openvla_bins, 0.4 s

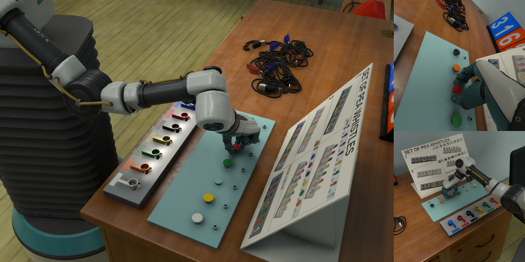R 104 40 976, 3 73 69, 71 -50 50, 20, tips 15 29 124, 24 63 126, 6 64 125, -10 40 65, -21 39 59. Camera 701, 0 -75 -66

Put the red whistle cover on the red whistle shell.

119 109 121 128 121 121 8 128 130 128 129 126 128 128 127 129 128 129 127 129 129 126
